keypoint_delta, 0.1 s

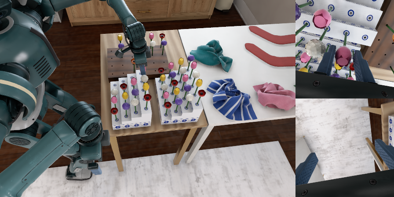R -130 627 223, 0 100 0, -12 0 99, 110. L 1 725 647, 14 99 1, -13 1 99, 34. Base. Camera 945, 3 83 56, 100 -3 0

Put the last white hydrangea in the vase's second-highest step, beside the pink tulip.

L500500500499500508501500492 B500500500
